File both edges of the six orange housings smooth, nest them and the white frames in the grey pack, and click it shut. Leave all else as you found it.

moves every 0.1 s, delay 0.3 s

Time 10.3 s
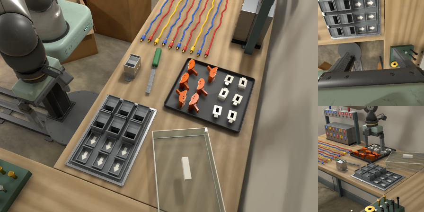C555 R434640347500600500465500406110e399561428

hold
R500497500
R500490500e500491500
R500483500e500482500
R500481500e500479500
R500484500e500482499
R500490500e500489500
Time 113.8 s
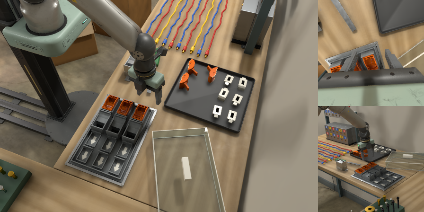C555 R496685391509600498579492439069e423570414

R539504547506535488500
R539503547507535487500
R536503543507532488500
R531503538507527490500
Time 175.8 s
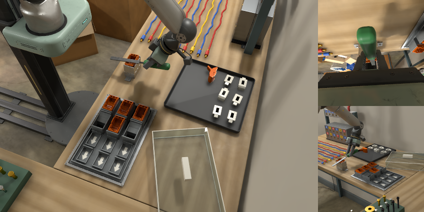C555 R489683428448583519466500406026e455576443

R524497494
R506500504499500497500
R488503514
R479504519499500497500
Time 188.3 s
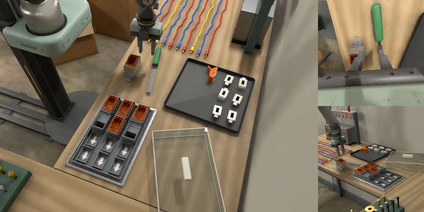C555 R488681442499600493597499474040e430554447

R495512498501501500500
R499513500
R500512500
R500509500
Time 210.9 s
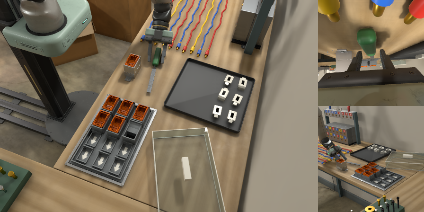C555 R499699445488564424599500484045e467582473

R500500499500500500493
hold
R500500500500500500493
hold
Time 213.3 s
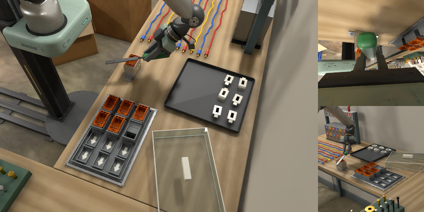C555 R489678431431573496502496400025e460579449

R496503496501509499500
R499500499500504499500
hold
R500500500
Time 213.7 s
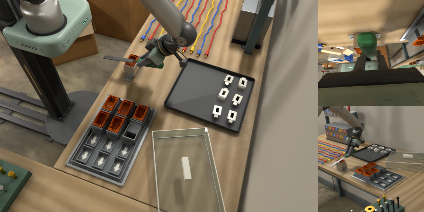C555 R484680427437575522467500406025e456579439

hold
R500503500
R500509500498500498500
R507510498498500497500
R517503494499500497500
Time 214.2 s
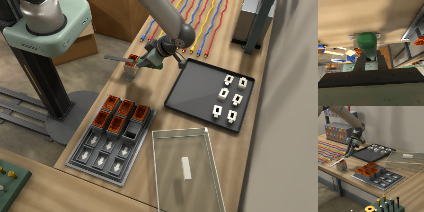C555 R484680427438575523465501406025e455579438

R525499491499500497500
R528497490
R516499495498500497500
R494502504498500496500
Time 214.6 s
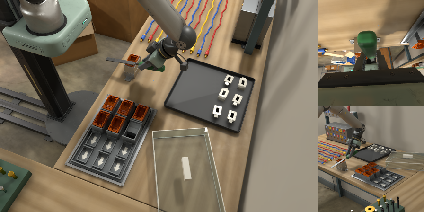C555 R489683426440577522465500406026e458583438

R479504510
R475504512499500497500
R488502507
R509498499500500498500
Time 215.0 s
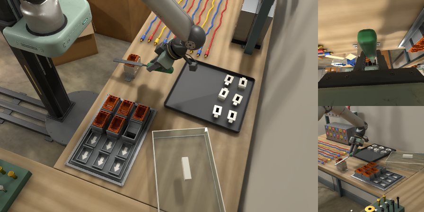C555 R493683425442579521465499406026e458583438

R524497493500500498500
R527496492499500498500
R515497497
R494500504499500498500
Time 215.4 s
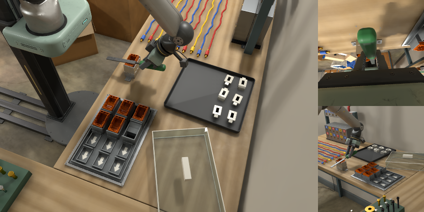C555 R488683427445581520465500406026e455578439

R479502510499500497500
R475502512499501497500
R487501508
R508498500500500499500
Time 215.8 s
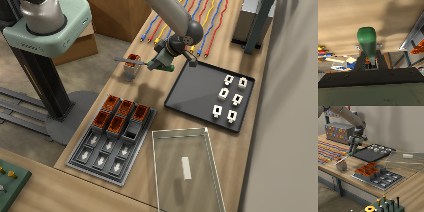C555 R494682426447582519466500406026e456580439

R524497495499500498500
R528496493
R516498498499500497500
R496502509
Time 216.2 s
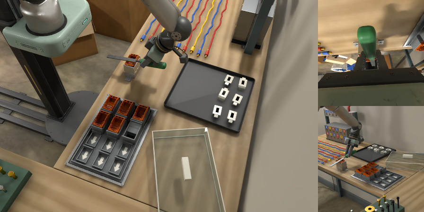C555 R489682429449584519466500406026e453575441

R482504517499500497500e489484504
R478505519499500497500e486481505
R490502514499500498500
R512498507499500498500
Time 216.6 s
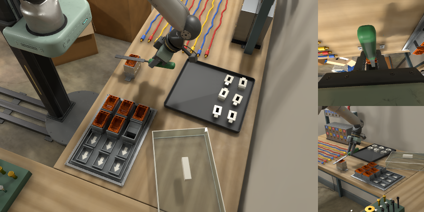C555 R495682429451585518465500406026e455577441

R527498502
R530499501499500498500
R518501503499500497500
R494503506499500497500
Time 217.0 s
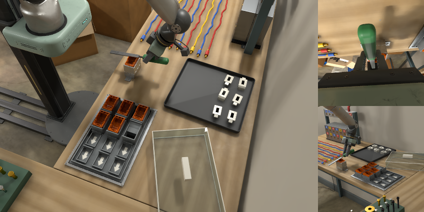C555 R493682435454588516465499406026e454574444

R478504508499500497500
R474505509
R486503505500500498500
R507499496499500498500
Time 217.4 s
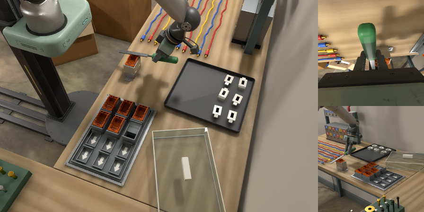C555 R498683437457589515465499406026e455574445

R522497489499500498500
R526496487499500498500
R514497492499499497500
R492500501499499497500
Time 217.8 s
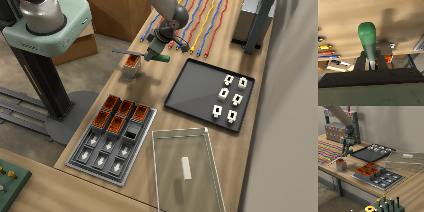C555 R493684438459590515465500406026e451570445

R477502506499499497500
R473503507499500498500
R486501502499500498500
R506499494499499498500
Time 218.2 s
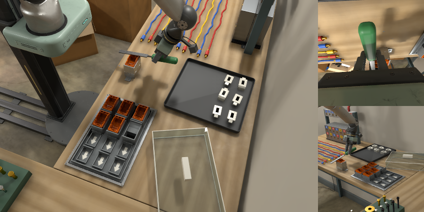C555 R498683436462591514465500406026e452572445

R521497488499499498500
R526497485498499498500
R521500491500500501500
R512508501503500507500
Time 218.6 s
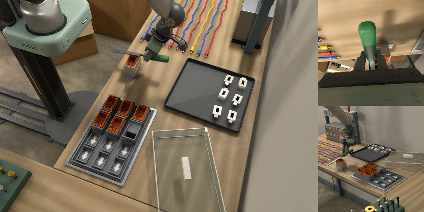C555 R493683436464592514465500406026e450569445

R506510505504500509500
R502505504
hold
hold
